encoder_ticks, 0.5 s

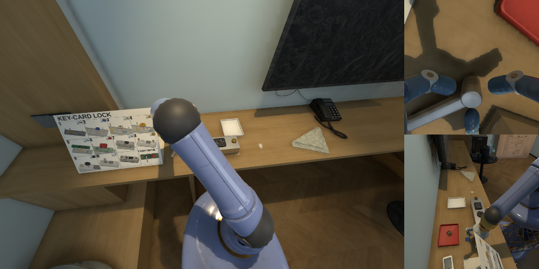R joints -48 39 -22 103 3 33 120, 513 209 24, 21 -12 -97, -3 -99 12, 40, tips 0 -28 133, 25 14 133, -24 14 133. Torso joints 433. Camera 16 142 701, 62 -8 -78, -12 -99 0
1502,2488,1793,3223,2079,2428,3411,40,0,-28,133,25,14,133,-24,14,133,433

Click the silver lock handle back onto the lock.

1511,2507,1799,3222,2085,2407,3406,38,0,-26,133,23,13,133,-23,14,133,433
